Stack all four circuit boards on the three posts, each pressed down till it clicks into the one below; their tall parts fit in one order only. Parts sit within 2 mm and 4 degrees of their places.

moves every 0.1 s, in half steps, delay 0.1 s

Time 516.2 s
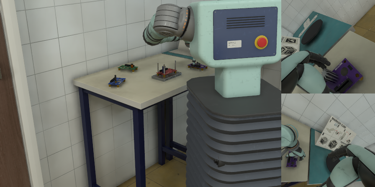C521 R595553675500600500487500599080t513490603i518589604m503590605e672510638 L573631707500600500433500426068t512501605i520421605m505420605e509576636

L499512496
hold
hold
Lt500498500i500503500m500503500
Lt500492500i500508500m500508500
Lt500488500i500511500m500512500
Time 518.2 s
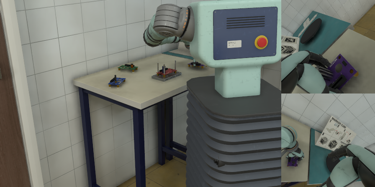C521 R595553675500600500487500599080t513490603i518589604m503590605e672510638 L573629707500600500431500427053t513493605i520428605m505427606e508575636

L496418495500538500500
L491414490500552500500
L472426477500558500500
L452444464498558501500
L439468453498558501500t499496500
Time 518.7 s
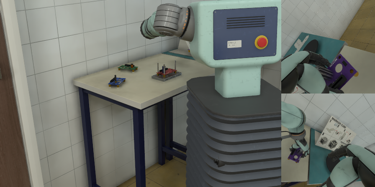C521 R595553675500600500487500599080t513490603i518589604m503590605e672510638 L570610705500600501409500458053t513493605i520428605m505427606e505568638

L431488449498560501500
L428496446498560501500
L428498446498560501500
L428498446498560501500e470494490
L430498445498560501500
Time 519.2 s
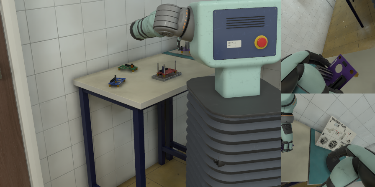C521 R595553675500600500487500599080t513490603i518589604m503590605e672510638 L552606692500600501401500513053t512493605i520428605m505427606e494569634

L430498445496558501500
L431498447496556501500
L434500452498550501500
L442504456498542501500
L460510468498528501500
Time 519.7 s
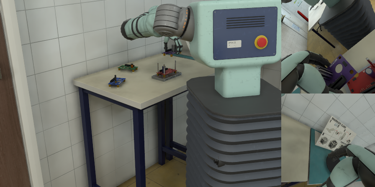C521 R595553675500600500487500599080t513490603i518589604m503590605e672510638 L533606678501600501421500562053t512493605i520428605m505427606e484567629

L478514481499512502500
L491508490499504502500
L498500494498502501500
hold
hold
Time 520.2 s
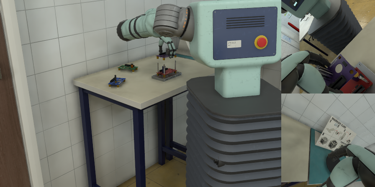C521 R595553675500600500487500599080t513490603i518589604m503590605e672510638 L526609673500600500430500572053t512493605i520428605m505427606e481568627

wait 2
L501498498
Lt501497500m500502499
hold
L501496498
hold
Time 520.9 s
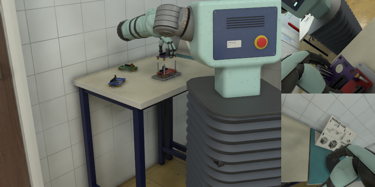C521 R595553675500600500487500599080t513490603i518589604m503590605e672510638 L527609673500600500430500572053t513493605i520428605m505428605e481568627

hold
L499502498498500499500
L499508498496498499500
L500510500495498497500
L500512500495498497500
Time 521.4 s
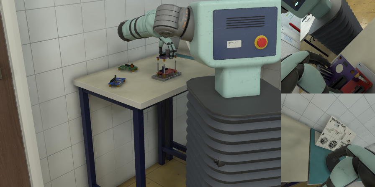C521 R595553675500600500487500599080t513490603i518589604m503590605e672510638 L527610673501600498430502571053t513493605i520428605m505428605e481568628

L499514498
L499514496
L501514496
L501514498
L499508498
